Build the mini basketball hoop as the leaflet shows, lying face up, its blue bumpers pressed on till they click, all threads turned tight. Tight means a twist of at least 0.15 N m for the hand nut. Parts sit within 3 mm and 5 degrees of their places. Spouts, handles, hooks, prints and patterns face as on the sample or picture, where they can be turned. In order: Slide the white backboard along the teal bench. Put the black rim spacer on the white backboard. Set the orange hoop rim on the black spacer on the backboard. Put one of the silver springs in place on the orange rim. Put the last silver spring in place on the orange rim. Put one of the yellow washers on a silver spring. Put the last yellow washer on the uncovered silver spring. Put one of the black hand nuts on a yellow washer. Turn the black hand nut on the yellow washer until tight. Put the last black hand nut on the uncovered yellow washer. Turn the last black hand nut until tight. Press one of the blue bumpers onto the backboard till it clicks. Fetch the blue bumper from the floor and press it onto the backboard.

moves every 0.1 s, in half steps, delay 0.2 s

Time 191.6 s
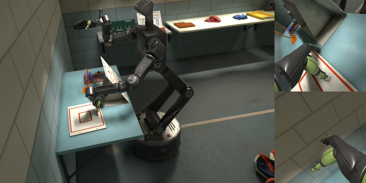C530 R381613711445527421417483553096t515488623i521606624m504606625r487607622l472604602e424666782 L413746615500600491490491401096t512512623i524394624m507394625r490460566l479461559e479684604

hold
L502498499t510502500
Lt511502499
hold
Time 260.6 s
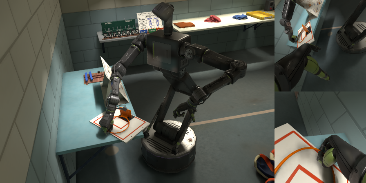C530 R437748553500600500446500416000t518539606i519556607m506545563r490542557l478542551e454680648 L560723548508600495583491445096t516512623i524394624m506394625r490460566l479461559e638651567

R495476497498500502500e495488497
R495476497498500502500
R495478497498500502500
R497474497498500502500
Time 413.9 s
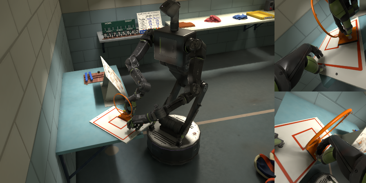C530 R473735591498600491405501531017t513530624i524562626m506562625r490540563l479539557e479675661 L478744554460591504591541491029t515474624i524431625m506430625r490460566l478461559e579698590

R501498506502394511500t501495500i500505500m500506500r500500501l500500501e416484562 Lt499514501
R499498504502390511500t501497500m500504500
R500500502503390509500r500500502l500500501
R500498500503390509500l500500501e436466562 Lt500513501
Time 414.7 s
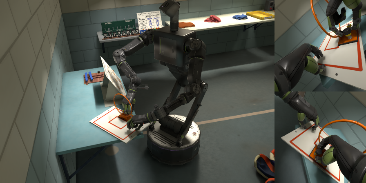C530 R472735591497600491464491407028t515525624i524568626m506568625r490540566l479539559e452664684 L478744554460591504591541491030t514476624i524431625m506430625r490460566l478461559e579698590

R500498500499538496500t500504500i500499500m500496500
R502498500497586491500t500504500m500496500e529540475
R500500500498606489500t500504500m500498500
R500498498498612489500t500501499i500497499m500499499e560538440
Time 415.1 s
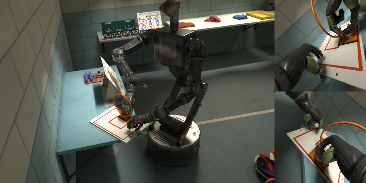C530 R472735591498600491447491416019t515531624i524565626m506564625r490540566l479539559e454667683 L478744554460591504591540491030t515475624i524431625m506430625r490460566l478461559e579698590

R502498500498612489500t501508498i499494499m500497499r500501499l500500499
R502498498497612491500t503514496i499491498m500494498r500500497l500500497e580528429
R500498498497612491500t504518494i498491497m500493497l501500497
R499498496497606491500t503513496i499494498m500496498r500500498l501500499
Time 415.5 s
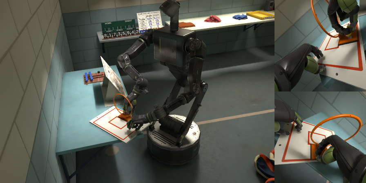C530 R473735591499600491402497481017t513531624i524563626m506562625r490540565l478539558e467674670 L478744554460591504591541491029t515475624i524431625m506430625r490460566l478461559e579698590

R498498498499572494500t502504499i500499500m500499500r500500501l500500501e561494452
R498496500500526498500t501499500i500502500m500502500r500500502
R498496502501466504500t501496500i500504500m500504500
R499498504501418508500t501495500i500506500m500506500l500500501e431490547
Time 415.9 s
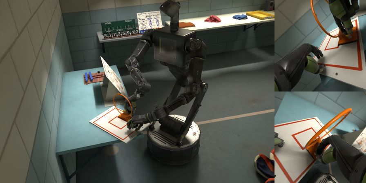C530 R473735591498600491405501531017t512531624i524563626m506562625r491540564l479539557e479675661 L478744554460591504591541491029t515475624i524431625m506430625r490460566l478461559e579698590

R499498504500396510500
R499500504502390511500t501497500l500500501e419474565
R502500502503390509500r500500501
R500498502503390509500t502499500i500499500e436464562
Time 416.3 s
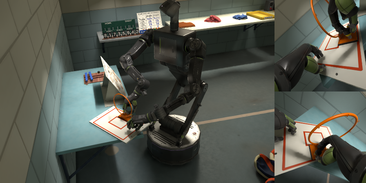C530 R472735591497600491408494462028t513526624i524569626m506568625r491540565l478539559e464672672 L478744554460591504591541491029t515475624i524431625m506430625r490460566l478461559e579698590

R498496500503390509500
R498498500501398508500t501505501i500494500m500496501l501500501e458452541 Lt500513501
R498498500499432506500i500494500
R498496500500478502500t500505500i500494500m500495500
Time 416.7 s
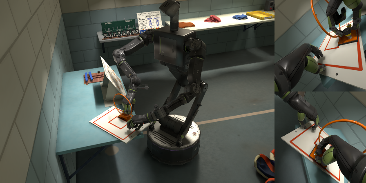C530 R472735591497600492455491411029t515525624i524569626m506568625r491540566l478539559e454666682 L478744554460591504591541491029t515475624i524431625m506430625r490460566l478461559e579698590

R500498498499536496500t500506500i500500499m500494500
R500498500497584491500t500506499m500494499e529544475
R502498500498608489500t501503499i499496499m500499499
R502498500498612489500t501509497i499491499m500496497r499501498l500500498e560540439
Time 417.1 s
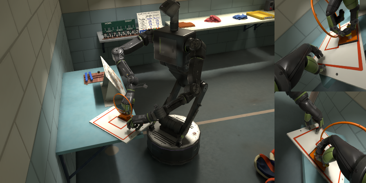C530 R472735591498600491456491411019t515531625i524565626m506564626r491540566l479539560e452663684 L478744554460591504591540491030t515475624i524431625m506430625r490460566l478461559e579698590

R502498500498614489500t502515495i498489498m499493496r500500497 Lt500512502
R502498500497614491500t502518494i498490497m499492496l500500497e577526430
R500498498497612491500t503518494i498490497m500492497r500500497
R499496496497604491500t503513496i499493498m500495498
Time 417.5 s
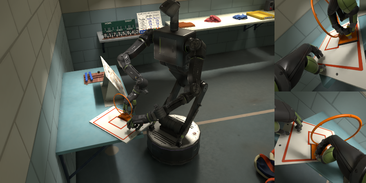C530 R473735591498600491402497482016t514531624i524563626m506562624r490540564l479539558e467673669 L478744554460591504591541491030t516475624i524431625m506430625r490460566l478461559e579698590

R498496498499570494500t502505499i500498500m500499500r499500500l500500501
R498498500500534498500t501499500i500502500m500501500r500500502 Lt499513501
Rt501497500i500504500m500504500
Rt502496500i500506500m500506500
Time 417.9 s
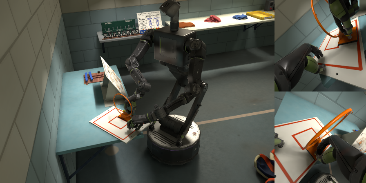C530 R473735591498600491406501533018t512530625i524563626m506563625r490540563l479539557e480675660 L478744554460591504591541491029t515474624i524431625m506430625r490460566l478461559e579698590

Rt502495500i500506500m500506501r500500501l500500501
Rt502496500i500503500m500503501r500500501
R502498502500492500500t501499500r500500502l500500501 Lt499513501
R502498502499456504500e459496525
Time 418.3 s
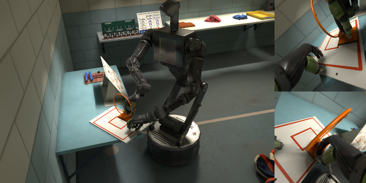C530 R473735591498600491406501534030t514525625i524569626m506569625r490540565l478539558e481675660 L478744554460591504591541491029t515475624i524431625m506430625r490460566l478461559e579698590

R499498504501416508500
R499498506503396509500
R499498504503392509500e422476563
R500498502502392511500
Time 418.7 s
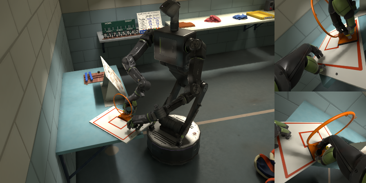C530 R472735591498600491402496483029t515525625i524569626m506569625r490540566l478539559e468674669 L478744554460591504591541491029t515475624i524431625m506430625r490460566l478461559e579698590

R500498500502392511500e436464562 Lt500513502
R500500500503392509500
R498498500501398508500t500506500i500494500m500495500e458458541
R498496500499432504500
